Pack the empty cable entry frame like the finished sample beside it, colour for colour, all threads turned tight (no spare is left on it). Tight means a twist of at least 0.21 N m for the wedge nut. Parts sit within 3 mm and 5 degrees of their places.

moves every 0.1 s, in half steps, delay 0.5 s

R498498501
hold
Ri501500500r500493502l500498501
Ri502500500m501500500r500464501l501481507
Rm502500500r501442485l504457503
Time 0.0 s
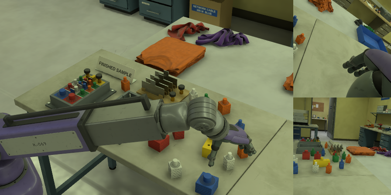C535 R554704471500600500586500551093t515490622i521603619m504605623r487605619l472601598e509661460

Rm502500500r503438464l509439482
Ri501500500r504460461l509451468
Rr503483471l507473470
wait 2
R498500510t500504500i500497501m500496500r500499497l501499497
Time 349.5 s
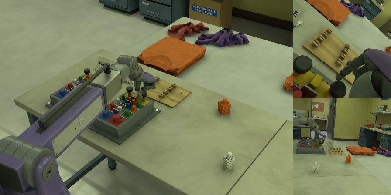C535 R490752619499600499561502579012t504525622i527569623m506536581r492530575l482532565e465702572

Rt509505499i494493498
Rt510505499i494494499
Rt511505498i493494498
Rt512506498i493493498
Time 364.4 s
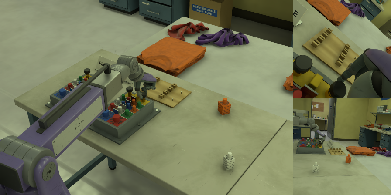C535 R490753619499600499561502579009t512527623i517567623m506536581r492530575l482532565e465702572

Rt483507500i515493500
Rt488509499i511492499
Rt497510500i503491499
Rt505511499i496490498
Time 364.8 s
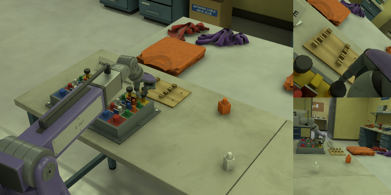C535 R490753619499600499561502579014t515523622i515570623m506536581r492530575l482532565e465702572

Rt509511499i493489498
Rt509506499i494492498
Rt509505499i495493498
Rt510505499i495493498
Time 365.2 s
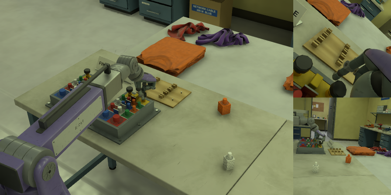C535 R490753619499600499561502579007t498528622i532565623m506536581r492530575l482532565e465702572

Rt511505498i494494498
Rt512506498i493494498
Rt512506498i492493498
Rt512508498i493492498
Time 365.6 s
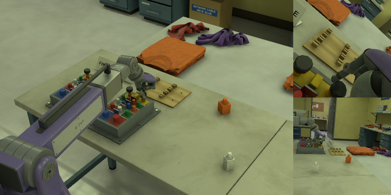C535 R490753619499600499561502579000t500534622i530561622m506536581r492530575l482532565e465702572

Rt511509497i494491498
Rt510510497i496490498
Rt504499500i496501500
Rt502496500i498504500
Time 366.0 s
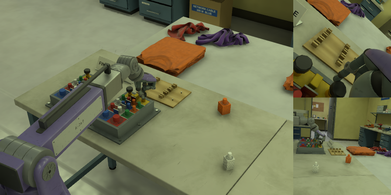C535 R490753619499600499561502579004t504531622i526564623m506536581r492530575l482532565e465702572

Rt501495499i500505500
Rt496497499i505503500
Rt489501500i511499500
Rt484506500i515494499
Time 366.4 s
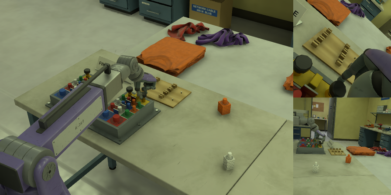C535 R490753619499600499561502579009t513527623i517567623m506536581r492530575l482532565e465702572

Rt486508500i514492499
Rt493509499i506492499
Rt502510499i498491499
Rt508511499i494489498
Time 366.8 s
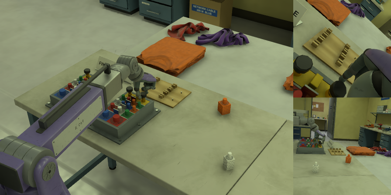C535 R490753619499600499561502579015t514523622i516571623m506536581r492530575l482532565e465702572

Rt510507500i494491498
hold
Rt509505499i494493498
Rt510505498i494493498
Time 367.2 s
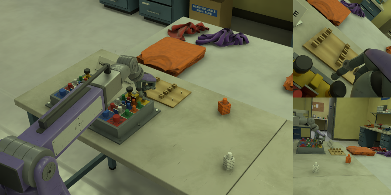C535 R490753619499600499561502579005t497530622i533564622m506536581r492530575l482532565e465702572

Rt511505498i492493498
Rt512506498i492493498
Rt512507498i492492498
Rt512509497i494491498
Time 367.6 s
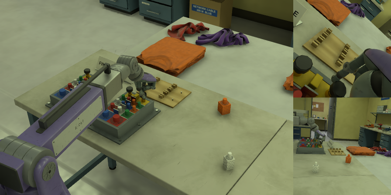C535 R490752619499600499561502579000t501534622i530561622m506536581r492530575l482532565e465702572

Ri496490498
Rt505499500i496500500
Rt503497500i498503500
Rt502495500i499505500
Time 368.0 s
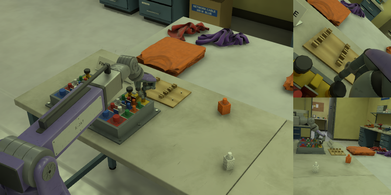C535 R490752619499600499561502579006t505530622i523565623m506536581r492530575l482532565e465702572

Rt499497499i503504500
Rt492499500i509501500
Rt485504500i514496500
Rt484508500i515493500
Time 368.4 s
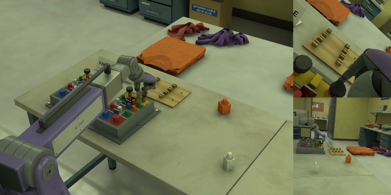C535 R490752619499600499561502579009t513527622i516567623m506536581r492530575l482532565e465702572

Rt490509499i509492499
Rt499510500i502491499
Rt506511499i495489498
Rt508511499i493489498
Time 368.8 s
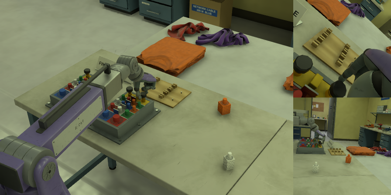C535 R490753619499600499561502579015t512523622i518571623m506536581r492530575l482532565e465702572

Rt509506499i495492498
Ri495493498
Rt510505499i494494499
Rt511505498i493494498
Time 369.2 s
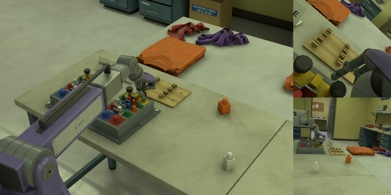C535 R490753619499600499561502579002t498532622i532563622m506536581r492530575l482532565e465702572

Rt512506498i492494498
Rt513507497i493493497
Rt512508497i493491498
Rt511509497i495490498
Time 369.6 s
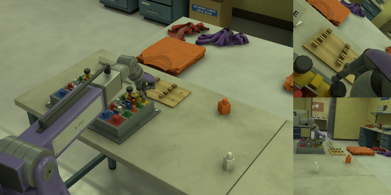C535 R490753619499600499561502579000t500534622i530561622m506536581r492530575l482532565e465702572

Ri496490498
Rt503498500i497502500
Rt502496500i499505500
Rt500496499i501505500
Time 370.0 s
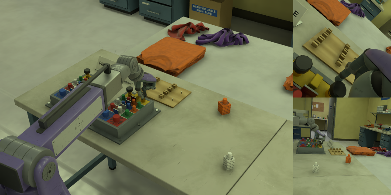C535 R490753619499600499561502579007t507529622i522566623m506536581r492530575l482532565e465702572

Rt495498500i506503500
Rt487502500i512498500
Rt484506500i516494500
Rt487509499i512492499
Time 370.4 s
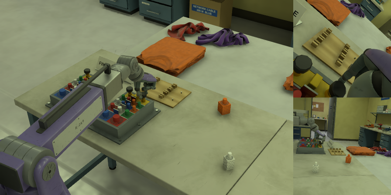C535 R490753619499600499561501579010t514526623i515567623m506536581r492530575l482532565e465702572

Rt495509500i504491499
Rt504511499i497490498
Rt508511499i493489498
Rt509507499
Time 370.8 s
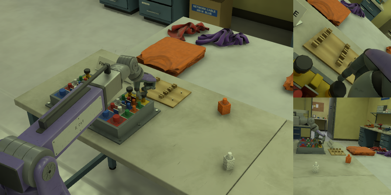C535 R490753619499600499561502579015t509523622i521571623m506536581r492530575l482532565e465702572

Rt509506499i495493498
Rt510505499i495493498
Rt511505498i494493498
Rt512505498i493493498
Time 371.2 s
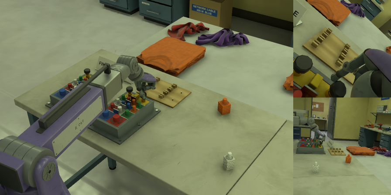C535 R490752619499600499561502579000t499533622i531561622m506536581r492530575l482532565e465702572

Rt512506498i492493498
Rt512508498i492492498
Rt511509497i493491498
Rt510510497
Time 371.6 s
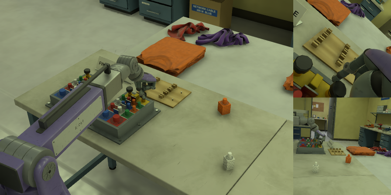C535 R490753619499600499561502579001t501533622i529562623m506536581r492530575l482532565e465702572

Rt504499500i497501500
Rt502496499i499504500
Rt502496499i500505500
Rt498497500i504503500
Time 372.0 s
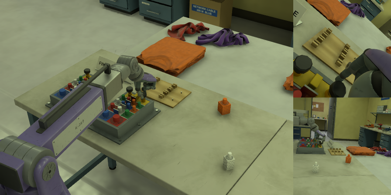C535 R490753619499600499561502579007t508528623i521566623m506536581r492530575l482532565e465702572

Rt490500500i510500500
R501500497t484505500i515495500
Rt484508500i514493500
Rt492509500i508492499
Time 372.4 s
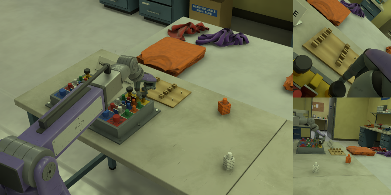C535 R490753619499600499561502579011t514526623i515569623m506536581r492530575l482532565e465702572

Rt501510499i500491498
Rt507511499i494489498
Rt508510499i493489498
Rt509506500i495492499
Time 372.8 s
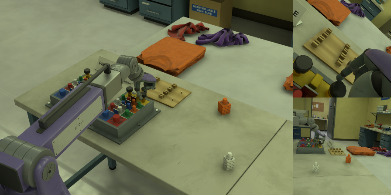C535 R490753619499600499561502579013t506524622i525570623m506536581r492530575l482532565e465702572

Rt509505499i495493498
Rt510505498i494494498
Rt512505498i493494498
Rt512506498i492494498
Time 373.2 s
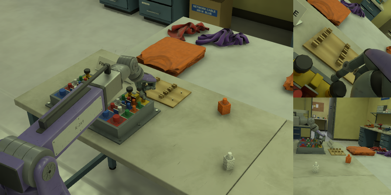C535 R490753619499600499561502579000t499534622i531561622m506536581r492530575l482532565e465702572

Rt513507498i493493498
Rt511508497i493491498
Rt511509497i495490498
hold
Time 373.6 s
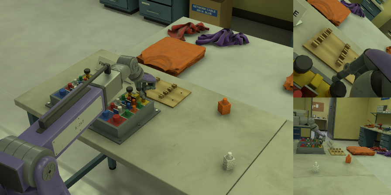C535 R490753619499600499561502579001t501532622i528562623m506536581r492530575l482532565e465702572

Rt504498500i498503500
Rt502495499i499506500
Rt499496499i501505500
Rt493498500i507502500
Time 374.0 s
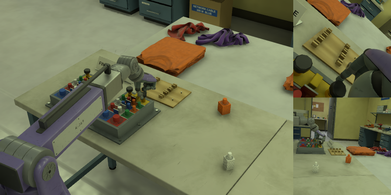C535 R490753619499600499561502579008t510528623i520567623m506536581r492530575l482532565e465702572

Rt486503500i513497500
Rt483507500i515493500
Rt488509500i511492499
Rt497510500i503491499
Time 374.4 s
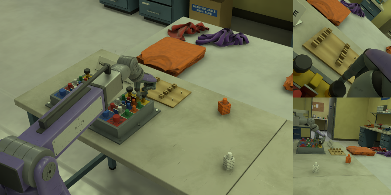C535 R490753619499600499561502579012t515525622i515569623m506536581r492530575l482532565e465703572

Rt505511499i496490498
Rt509511499i493489498
Rt509506499i494492498
Rt509505499
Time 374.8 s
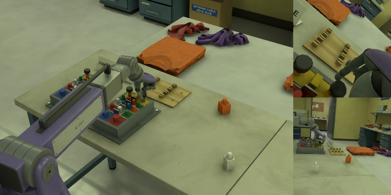C535 R490753619499600499561502579012t502525622i528568623m506536581r492530575l482532565e465702572

Rt510505499i495493499
Rt511505498i494493498
Rt512506498i493494498
Rt512506498i492493498
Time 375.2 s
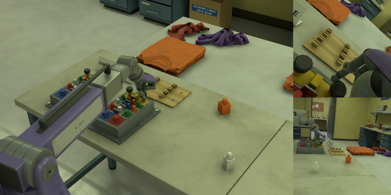C535 R490753619499600499561502579000t499534622i530561622m506536581r492530575l482532565e465702572

Rt512508498i492492498
Rt511509497i493491498
Rt510510497
Rt504498499i497501500
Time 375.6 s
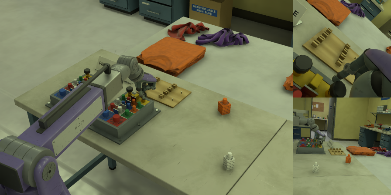C535 R490753619499600499561502579002t502532622i528563623m506536581r492530575l482532565e465702572

Rt502496499i499504500
Rt501496499i500505500
Rt496497500i505503500
Rt489501500i512499500
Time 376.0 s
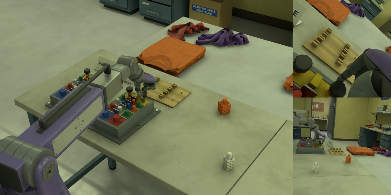C535 R490753619499600499561502579008t511528623i518567623m506536581r492530575l482532565e465702572

Rt484506500i516495499
Rt485508500i513493499
Rt493509500i506492499
Rt502510500i498490499
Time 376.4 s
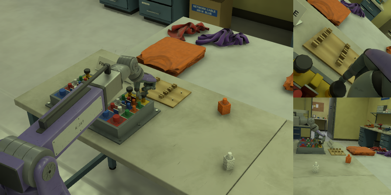C535 R490753619499600499561502579014t515524622i515570623m506536581r492530575l482532565e465703572

Rt508512499i494489498
Rt510507500
Rt509506499i495492498
Rt509505499i494493499
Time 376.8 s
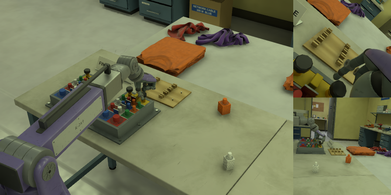C535 R490753619499600499561502579009t500527622i531567623m506536581r492530575l482532565e465702572

Rt510505498i493493498
Rt511505498i492493498
Rt512506498i493493498
Rt512507497i493492497
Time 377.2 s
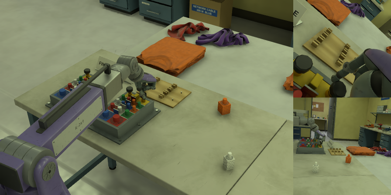C535 R490753619499600499561502579000t500534622i530561622m506536581r492530575l482532565e465702572

Rt512509497i494491498
Ri495490498
Rt505499500i496501500
Rt503497500i498503500
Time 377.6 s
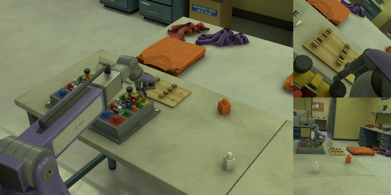C535 R490753619499600499561502579004t504531622i526564623m506536581r492530575l482532565e465702572

Rt501495499i499505500
Rt498497500i502504500
Rt491499500i508501500
Rt485504500i514496500
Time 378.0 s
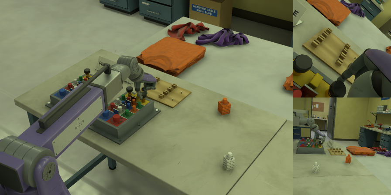C535 R490753619499600499561502579009t513527623i517567623m506536581r492530575l482532565e465703572

Rt484508500i515492500
Rt490509499i510492499
Rt499510500i502491499
Rt506511499i495489498
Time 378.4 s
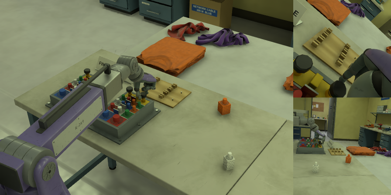C535 R490753619499600499561502579015t515523622i515571623m506536581r492530575l482532565e465702572

Rt509511499i493489498
Rt509506499i494492498
Rt509505499i495493498
Rt510505499i494493499
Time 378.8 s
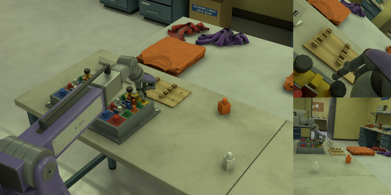C535 R490753619499600499561502579006t498529622i532565623m506536581r492530575l482532565e465702572

Rt511505498i493494498
Rt512506498i493494498
Rt513507498i493493498
Rt512508497i493492498
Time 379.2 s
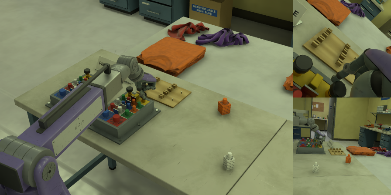C535 R490753619499600499561502579000t500534622i530561622m506536581r492530575l482532565e465702572

Rt511510497i494491498
Rt509511496
Rt504499499i498503500
Rt502496499i499506500
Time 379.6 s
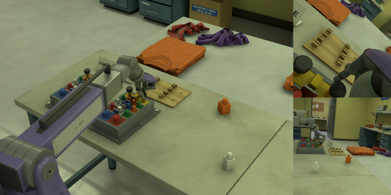C535 R490753619499600499561502579005t504530622i524564623m506536581r492530575l482532565e465702572

Rt500496500i500506500
Rt494498500i506503500
R499498498t487502500i512498500
Rt484507500i516493500
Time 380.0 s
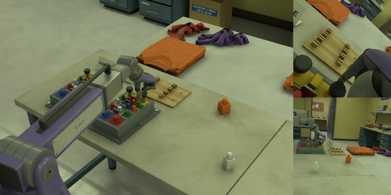C535 R490753619499600499561502579009t513526623i516566623m506536581r492530575l482532565e465703572

Rt487509500i512492499
Rt495509500i504491499
Rt504511499i497490498
Rt509511499i494489498
